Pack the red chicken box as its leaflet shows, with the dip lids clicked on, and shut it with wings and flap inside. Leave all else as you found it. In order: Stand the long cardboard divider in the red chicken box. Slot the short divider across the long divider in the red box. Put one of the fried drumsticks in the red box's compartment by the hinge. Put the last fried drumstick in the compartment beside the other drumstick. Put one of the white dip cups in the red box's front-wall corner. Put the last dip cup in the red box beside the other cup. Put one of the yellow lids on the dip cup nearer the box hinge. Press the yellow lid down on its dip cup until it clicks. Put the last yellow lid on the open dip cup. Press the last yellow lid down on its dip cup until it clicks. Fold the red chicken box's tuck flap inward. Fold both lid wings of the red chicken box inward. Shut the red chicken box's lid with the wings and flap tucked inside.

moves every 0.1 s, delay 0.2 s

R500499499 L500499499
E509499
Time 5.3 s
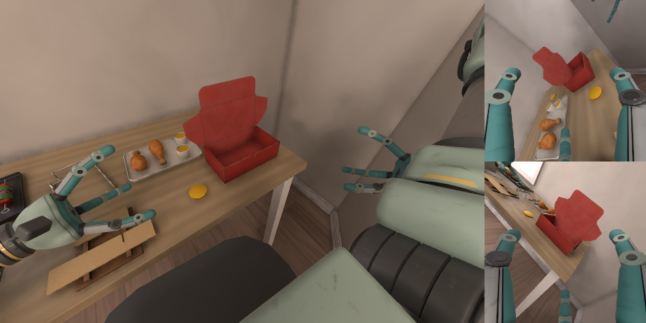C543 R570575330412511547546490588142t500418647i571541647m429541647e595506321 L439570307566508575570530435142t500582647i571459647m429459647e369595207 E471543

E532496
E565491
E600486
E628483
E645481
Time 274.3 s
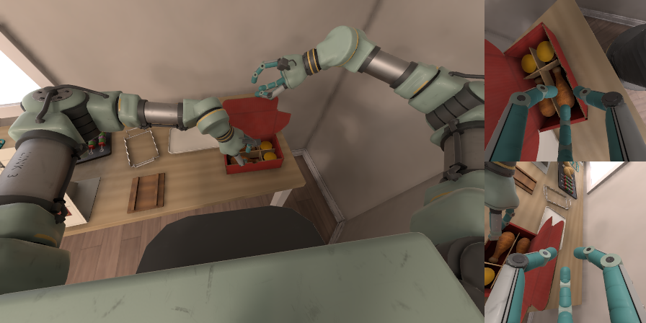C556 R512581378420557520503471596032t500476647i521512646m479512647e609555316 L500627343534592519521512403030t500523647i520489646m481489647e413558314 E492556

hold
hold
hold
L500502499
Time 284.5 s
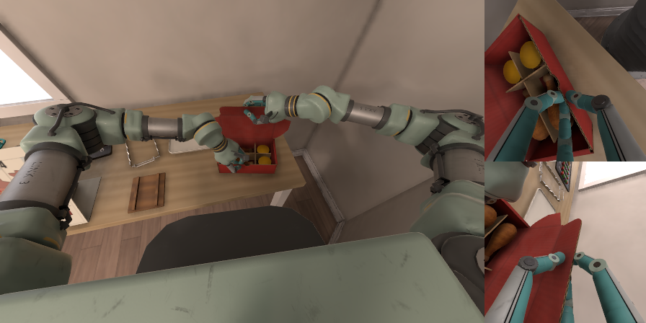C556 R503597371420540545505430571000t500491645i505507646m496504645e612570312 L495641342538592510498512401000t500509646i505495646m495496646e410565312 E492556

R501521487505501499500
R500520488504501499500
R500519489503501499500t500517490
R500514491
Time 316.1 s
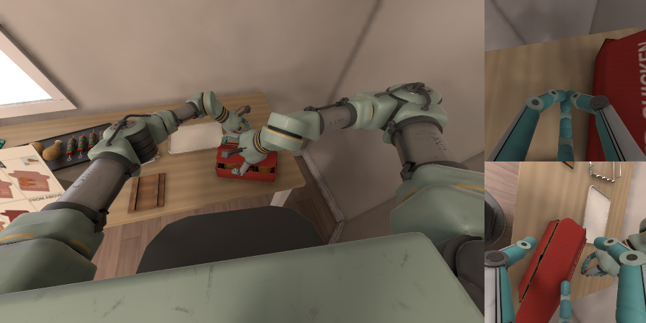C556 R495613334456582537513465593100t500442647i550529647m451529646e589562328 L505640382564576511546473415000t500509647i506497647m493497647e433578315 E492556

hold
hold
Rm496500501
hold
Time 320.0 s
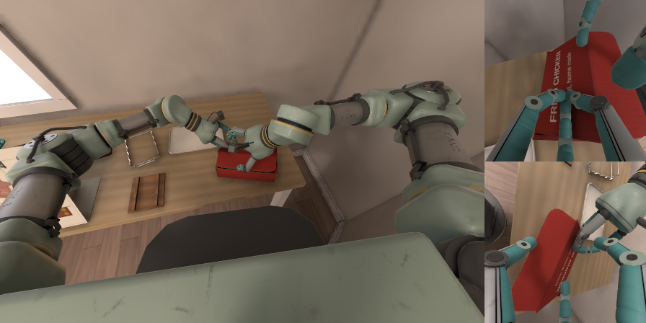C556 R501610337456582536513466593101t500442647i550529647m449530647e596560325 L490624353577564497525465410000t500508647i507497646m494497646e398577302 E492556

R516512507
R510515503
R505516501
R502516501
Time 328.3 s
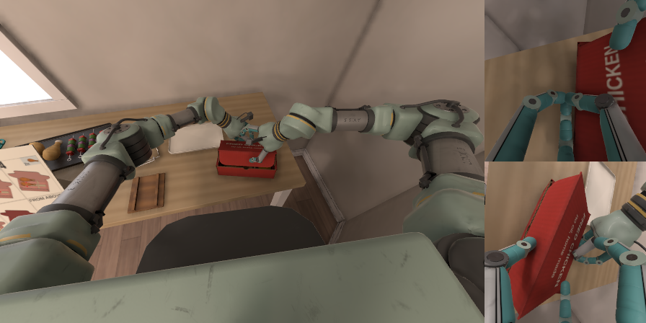C556 R510623352456582536513467593101t500442647i550529647m449530647e604566318 L508641375566575509539476411000t500507641i505497643m494498643e428580314 E492556

R499501501t500504500 Lt500506502i501500500m499500500
R499504502 Lt500508504i503498502m496498502
R499507502500500500500 Lt500503501i498501498m502502498
R499510501 Lt500495497i487508490m512507491
R499512500499500500500 Lt500489493i480512483m521512484
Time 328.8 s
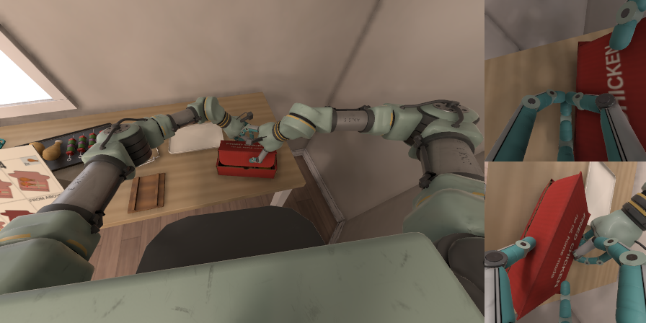C556 R510623352456582536513467593101t500441646i550529647m449530647e604567318 L507641375566575509539477411001t500509641i507496644m492497644e429580314 E492556

R499512499498501500500 Li482511485
R499512499498501500500t500505501 Lt500496498i490506493m511506493
R499509500498500500500t500506501 Lt500503502i498502499m503501499
R499507500499500499500 Lt500508504i504498503m497497503
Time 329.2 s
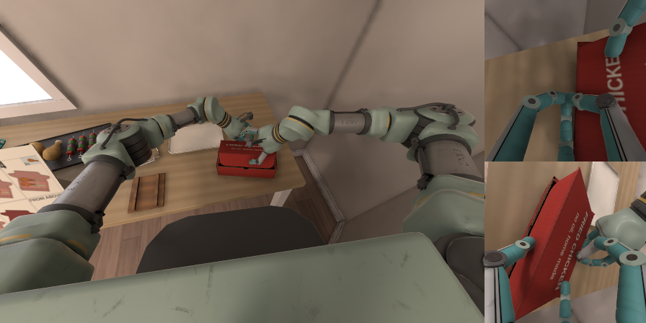C556 R510626352456583534513469594102t500441646i550529647m449530647e604569318 L508641375566575509539476411000t500507640i505498642m494498642e429580314 E492556

hold
R499503500t500508501m500498500 Lt500499499i493505495m508504495
Rt500508500m499497499 Lt500491495i482511486m518510486
Rm499496500 Lt500488493i480512483m520511483
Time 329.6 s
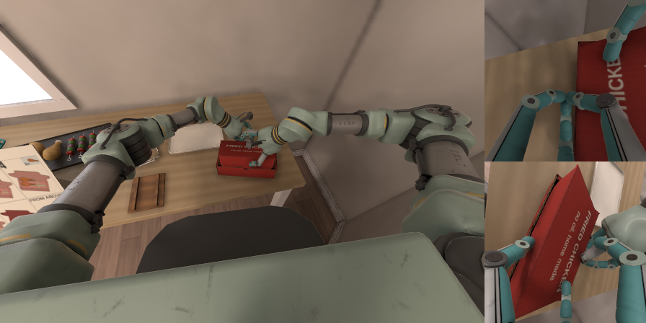C556 R510629352456584532513471595102t500440647i550529647m450531647e604569318 L507641376566575509539477411002t500509641i508496644m492496644e429580314 E492556

Rt500509500 Lt500490494i482510485m518510485
Rm499495500 Lt500496498i489506492m511506493
Rm498495500 Lt500503502i497502499m503502499
Rt500509500m498494501 Lt500508504i503498503m496498503
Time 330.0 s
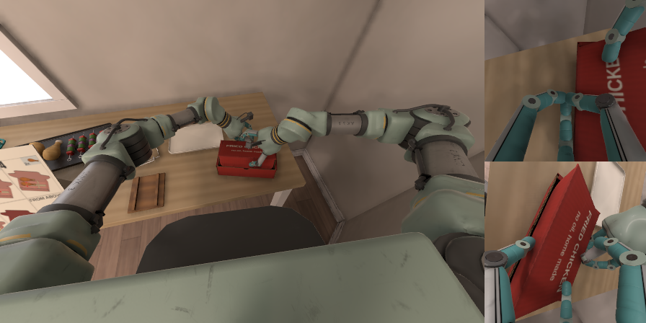C556 R510629352456584532513471595101t500441647i550529647m451532646e604569319 L508641375566575509539476411000t500507640i505498642m494498642e429580314 E492556

Li503498502
Rt500508500i501501500m497494501 Lt500500499i493503495m506504495
Rt500499501i508505499m489498500 Lt500491495i482510486m517510486
R499501499t500495501i509505499m485500500 Lt500488493i480512483m520512483
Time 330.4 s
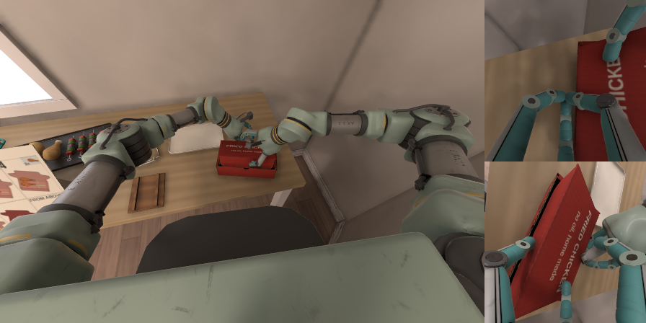C556 R510629352457584532513471595101t500441647i550529647m450531646e604569318 L507641375566575509539477411002t500509641i508496645m492496645e429580314 E492556

R499501497t500494501i508504500m484501500 Lt500490494i482511485m518510485
R499502496t500496501i504502500m485501499 Lt500496499i489506493m511506493
R499502494t500497500 Lt500503502i497502499m503501499
Rt500497499m490498498 Lt500508504i503498503m497497503
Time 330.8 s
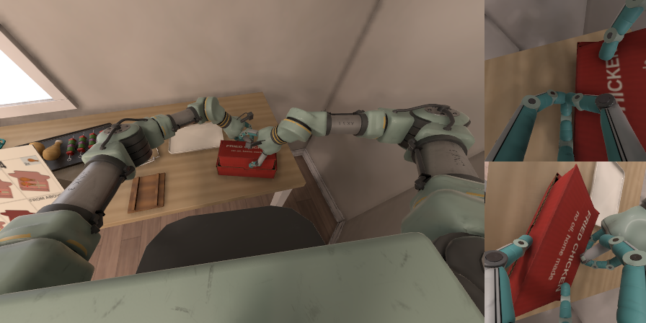C556 R510629352457584533513470595117t500435647i558534646m443533647e603569319 L508641375566575509539476411000t500507640i505498642m494498642e429580314 E492556

R499502493 Li503498502
R498502493m493497498 Lt500498499i492504495m508504495
R496503493m497497499 Lt500486493i482510486m518510486
R496504493m499497500 Lt500483491i480511483m520511483
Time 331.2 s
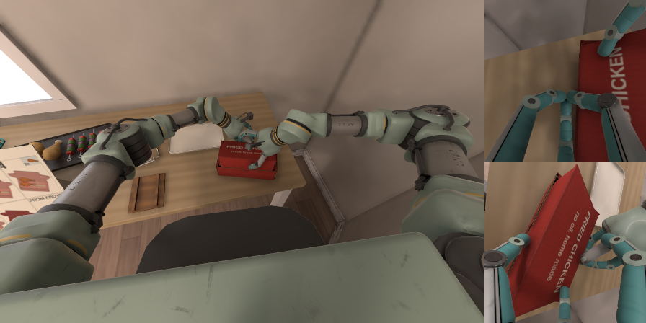C556 R510629351457584533513470594125t500431647i560534647m435535646e604570318 L508641375566575508539476411004t500513643i507496645m491496644e429580314 E492556

R496506493m501495500 Lt500490495i485507489m515507489
R497509494m503494501 Lt500497499i493503496m507503496
R498511494m504492502 Lt500503502i501499501m499499501
R498513495m506490503 Lt500505503i504498503m496497503
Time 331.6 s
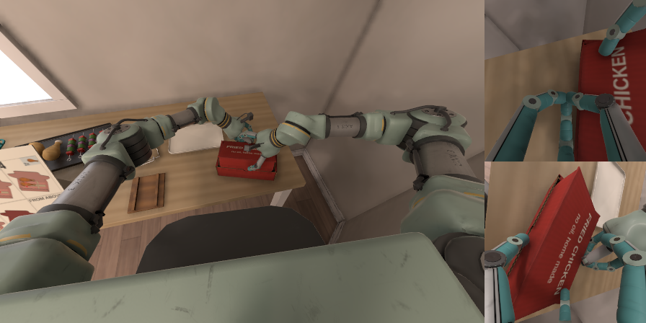C556 R509629350457584533513469594128t500431647i560534647m433539645e603570318 L508642375566575509539476411000t500508641i505498642m494499642e428580314 E492556

R498514496m506488503 Lt500504502i503498502m497498502
R498514496m507486503 Lt500498499i497501498m503501498
Rm507485503 Lt500489494i485508489m515508490
R497508496497500503500m507484503 Lt500482490i478512482m522512483
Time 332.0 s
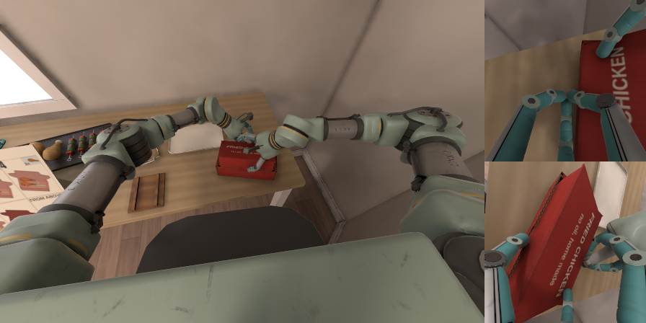C556 R509631350458584535513468594127t500431647i560534647m437543644e602572319 L508641375566575509539476411004t500512644i508496645m491496645e429580314 E492556

R497506495t500503501i494497501m509488504 Lt500485492i481511485m519510485
Rt500508502i488493502m514486504 Lt500492496i488507492m512506492
Rt500512502i484491502m518484504 Lt500499499i496502498m504502498
Rt500509501i491494501m515486503 Lt500505502i503499502m497498502
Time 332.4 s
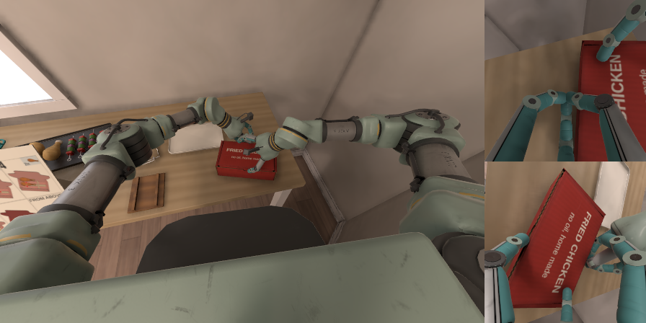C556 R509633350458584534513468594125t500431647i559534647m438541645e602572319 L508641375566575509539476411000t500508642i505498642m494498642e428580314 E492556

Rt500505500i499500500m506490502 Lm497498502
Rt500505500i501501499m503491501
Rm502491500 Lt500494498i492504496m508504496
Rt500505500i500500499m501492500 Lt500486493i482510488m518510488
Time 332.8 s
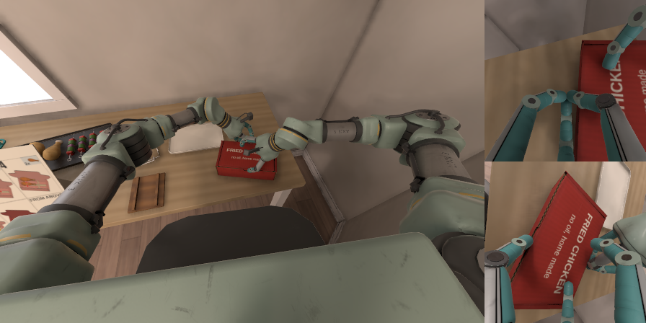C556 R509633349457584533513469594103t500436648i546526649m450536647e602573319 L508641375566575509539476411003t500512644i507497644m492497644e428580314 E492556

Rt500506500m502491500 Lt500483490i479512483m521512483
Ri499499499 Lt500488493i484509488m516508488
Rt500506500i500500499m502492501 Lt500495497i491505494m508504494
Rt500505500i501501500m501492501 Lt500501501i499500500m500499500
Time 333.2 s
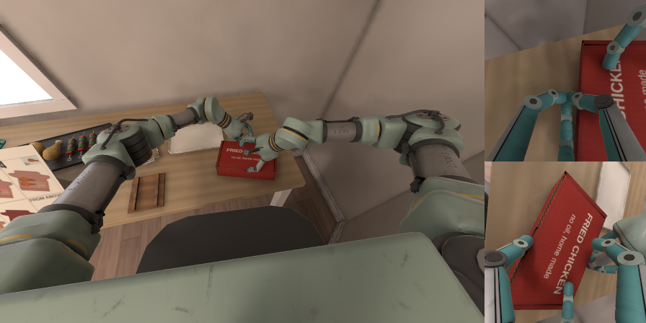C556 R509633349457584533513470594103t500437647i546527647m451536646e602573319 L508641375566575509539476411000t500509643i505498643m493499643e429580314 E492556

Ri502501500m500492501 Lt500504502i503499502m497498502
Rt500504500i502501500 Lt500503501i502499501
Rm499493501
Lt500494497i492504495m509504495
Ri501501500 Lt500486492i482510487m518510487
Lt500483490i478512483m522511483
Lt500489495i485508490m515507490
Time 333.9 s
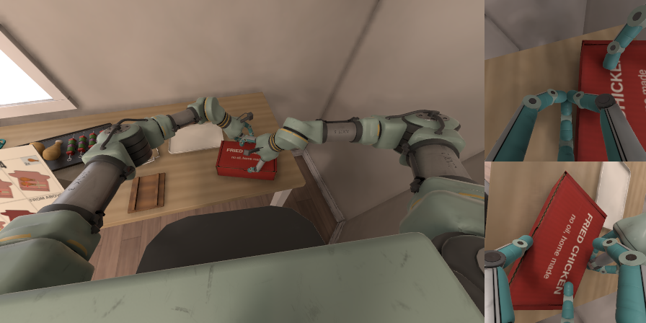C556 R509633349457584533513470594104t500437646i548528647m451536646e602573318 L508641375566575509539476411000t500510643i506498643m493498643e429580314 E492556

Ri501500500 Lt500496498i493503496m506503496
Lt500503501i502499501m498498501
Lt500503501i502499501m498498501
hold
Lt500498500i497502499m503501499
Lt500490495i487507491m513507492
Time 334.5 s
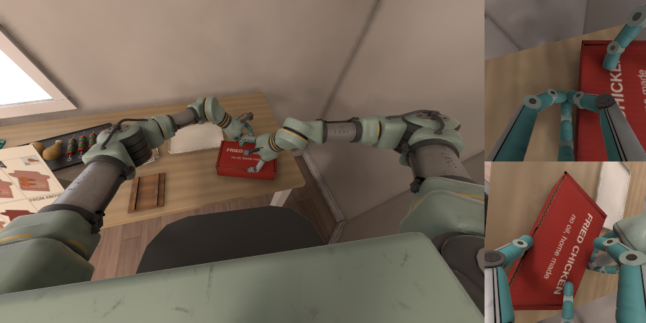C556 R509633349457584533513470594105t500437646i549528647m451536646e602573318 L508641375566575509539476411002t500511644i507498644m492497644e429580314 E492556

Lt500483490i479512483m521512484
Lt500485491i481510485m518510486
Lt500493496i489506493m510505493
Lt500499500i498501499m502501499
Lt500503501i502499501m497498501
Lm498499501
Lm499499501
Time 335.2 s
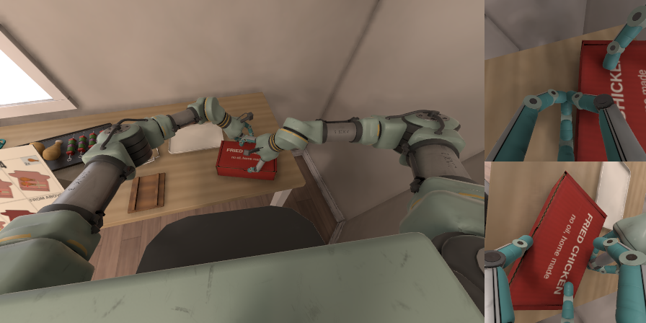C556 R509633349457584533513470594105t500437646i549528647m451536646e602573318 L508641375566575509539476411000t500509644i506498644m493499643e429580314 E492556

Lt500496498i495503497m505502497
Lt500488494i485508490m515508490
Lt500482490i478512483m522512483
Lt500487493i483510487m517509488
Lt500494497i491505494m509504495
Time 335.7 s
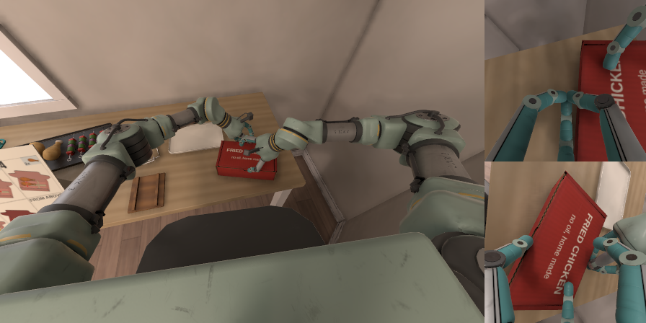C556 R509633349457584533513470594105t500437646i549528647m451536646e602573318 L508641375566575509539476411000t500509644i506498643m493498643e429580314 E492556

Lt500501501i499501500m501500501
Lt500503501i502499501m498499501
Lm498499501
R498504499497500501500 Lm499499500
R498505499495500502500 Lt500492496i489506493m510505494
R498506499494500502500 Lt500485492i480511486m520510486
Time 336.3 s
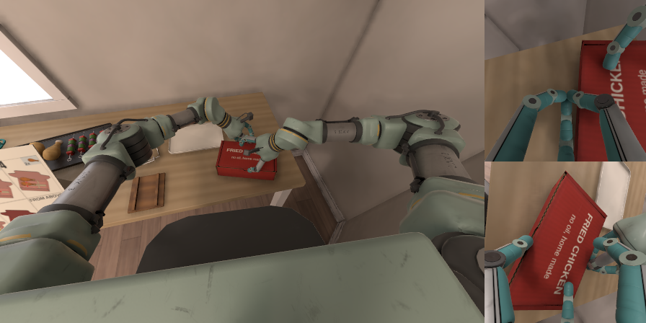C556 R509633349457584533513470594105t500437646i549528647m451536646e602573318 L508641375566575509539476411002t500511645i507498644m492498644e429580314 E492556

R498506499494500502500 Lt500483490i478512483m521511484
R498506498495500502500t500494501i510506500m490498501 Lt500490495i486507491m513507491
Lt500497498i495503497m505502497
Lt500503501i502499501m498498501
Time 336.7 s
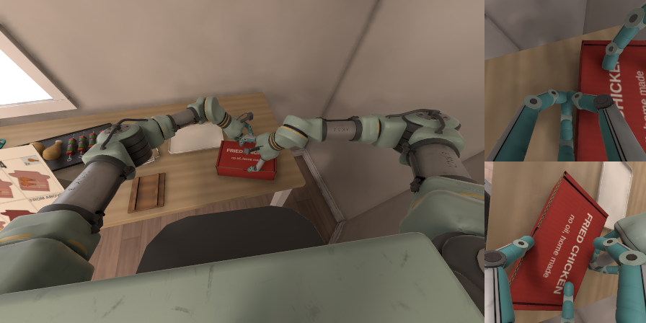C556 R509634349457585530514473595103t500438646i549528647m451536646e602573319 L508641375566575509539476411000t500509644i505499643m494499643e429580314 E492556

hold
Rt500499499m490501500 Lm499499501
Ri501501500m489501500 Lt500497498i495503497m505503497
Rm487500500 Lt500489494i485509490m515508490
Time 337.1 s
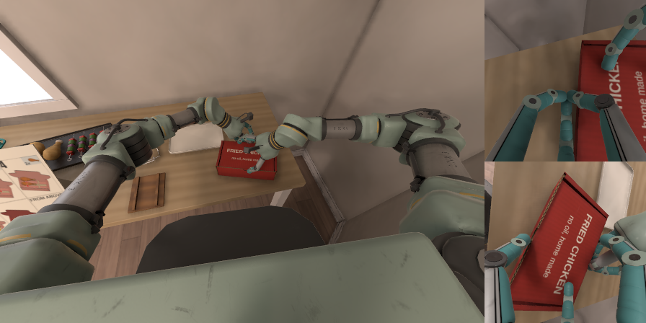C556 R509634350457585530514474596116t500432647i559534647m450537646e602572319 L508641375566575509539476411002t500511644i507498644m492498644e429580314 E492556

Rm485500499 Lt500483490i478512483m522512483
Rm483499499 Lt500488493i484509488m515508489
Rm482499499 Lt500495498i492504495m507503496
R500504498m481499498 L499498502t500502501i501500501m499499501
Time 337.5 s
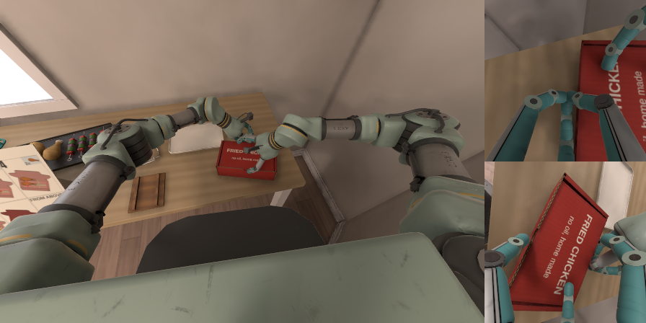C556 R509633350457585530514474596118t500431646i559535647m449537647e602572319 L508641375566575509539476411000t500509643i505499643m494499643e429580314 E492556

R501500497m480499498 L498495507t500503501i502499501m498498501
R502492496m479498497 L495488512
R504483495497500501500m478498496 L492479515t500499500i499500499m501500500
R504476494m481496496 L489473514t500491496i488506493m511506494
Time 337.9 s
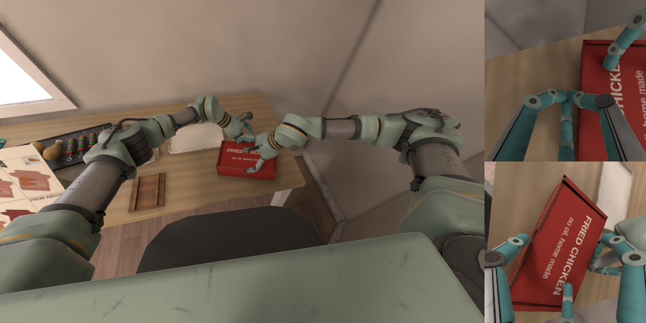C556 R509633349457585529513474596120t500431646i560535647m445537647e602572319 L508641376566575509539476411002t500512645i507498644m492498644e430580314 E492556

R503472495m494497498 L488470511t500483491i480511485m520511486
R501478495m509500502 L490476506t500484491i479511484m520511485
Rm514501503 L493484502t500491495i487507491m512506492
R498494497 Lt500498499i495503498m504502498
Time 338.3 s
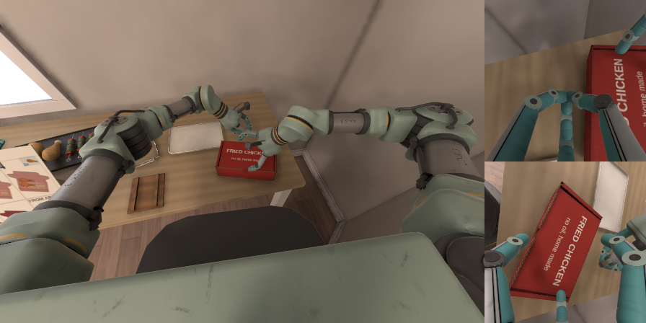C556 R510626347456586527514476596130t500431646i560535647m427533644e603568318 L504633381566575509539476411000t500509644i505499643m494499643e430576315 E492556

Rm506500501 L498497499t500503501i502499501m498498501
hold
hold
Lt500494497i493504495m507503496
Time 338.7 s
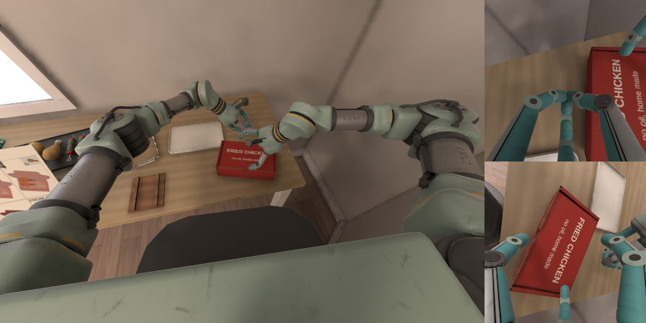C556 R510624347456586527514477596123t500431646i560535647m439534647e604567318 L503631381566575509539476411001t500511645i507498645m492498644e429574316 E492556

Lt500486493i483509488m516509489
Lt500483490i479512483m520511484
R499499499 Lt500491495i487507491m512506492
R499498499 L499498498t500495497i492504495m507504495
R501494498 L497493499t500505500i502499500m497498500
R504488497500500501500 L493486499t500523503i521488504m479488504
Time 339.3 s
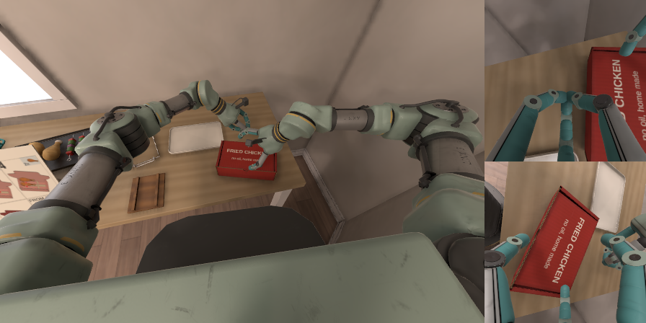C556 R510624347456586527514477596122t500431646i560535647m440534647e604566318 L503631381566575509539476411000t500509644i505499643m494499643e429573316 E492556

R512478498499499502500 L486475498501500501500t500530503i534481504m467481504
R521472499499498504500 L479466496501499501500t500528502i531482503m471482503
R531469502498497505500 L470459489502498502500i518489500m483489500
R537472504498496506500 L463457480503497503500i506495499m494495499
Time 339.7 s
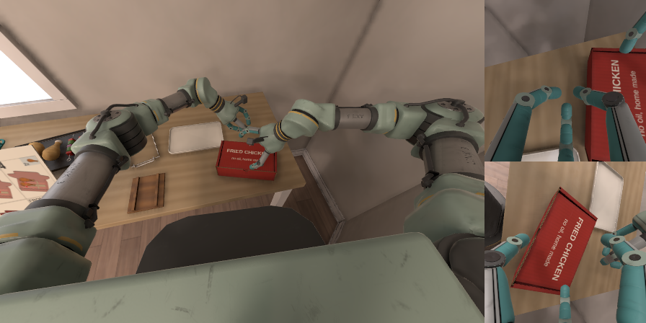C556 R511621347455585527514477596122t500431646i560535647m440534647e606565317 L502628382565575509539476411036t500529647i522490647m477489646e427572316 E492556

R535478505498497506500 L455461469505495505500
R527486504498498504500 L450467460506494506500t500500499
R516492502499499503500 L446473454507493506500i499500500m501500500
L445479450507493506500t500499500
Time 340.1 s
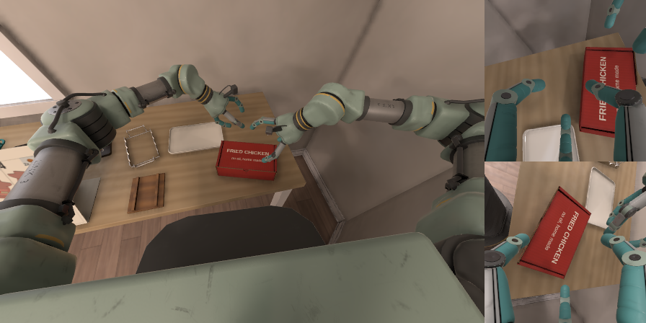C556 R522613348449583523511480597122t500431646i560535647m440534647e617560309 L491615377562577513542481412073t500544647i539479647m461478646e411563313 E492556

L444485449507493506500
L444491449507493507500
L447497451506494507500i499500500m501500500
L452501455506495506500
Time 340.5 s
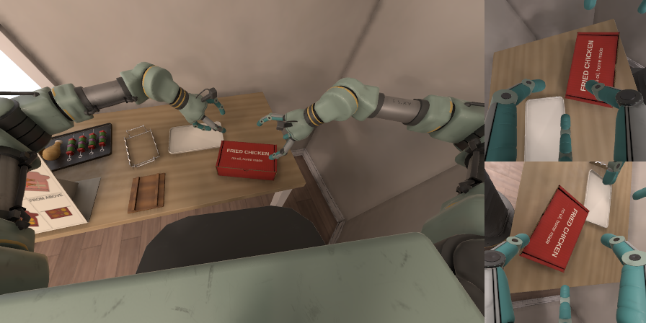C556 R526611349447582522511481598122t500431646i560535647m440534647e620559306 L474608363555580525551491414072t500544647i538479647m462478646e389555301 E492556

R500499499 L463503464504496505500e470495466
L473503474503497503500e478495474
L485502485502498502500e489496487
L493501493e497500494
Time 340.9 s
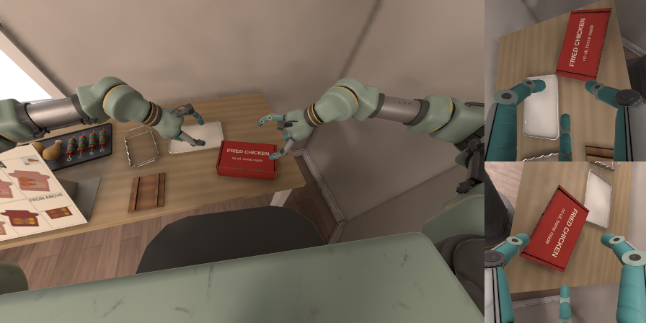C556 R526611349447582522511481598122t500431646i560535647m440534647e621559306 L457608349548581534557501418071t500543647i538479647m462478646e374552286 E492556

hold
hold
hold
hold
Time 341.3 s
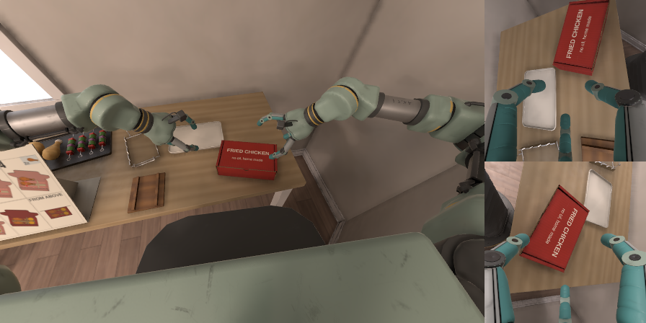C556 R526611350447582522511481598122t500431646i560535647m440534647e621559306 L454608346545581536558504419071t500543647i538479647m462478646e371551282 E492556

hold
hold
hold
hold
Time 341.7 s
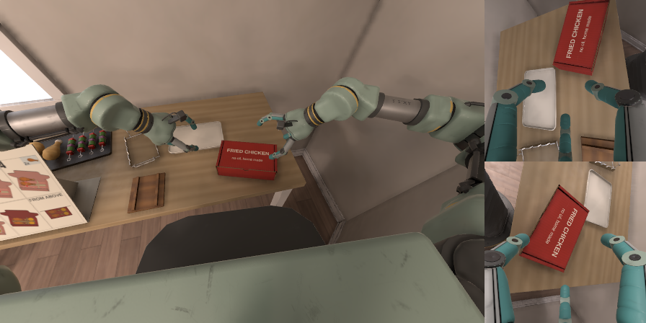C556 R526611350447582522511481598122t500431646i560535647m440534647e621559306 L454608345545581536558504419071t500543647i538479647m462478646e371551282 E492556

hold
hold
hold
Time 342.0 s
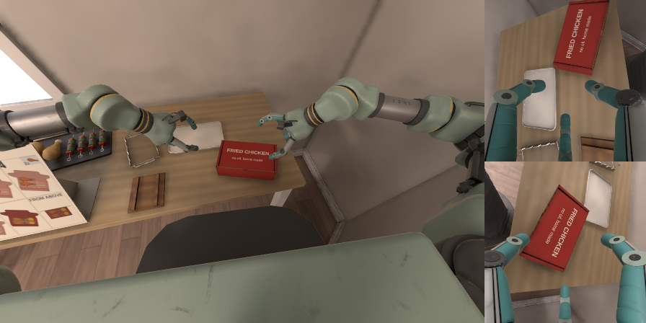C556 R526611350447582522511481598122t500431646i560535647m440534647e621559306 L454608346545582536558504419071t500543647i538479647m462478646e371551282 E492556

hold
hold
hold
hold
hold
hold
R500499498
done
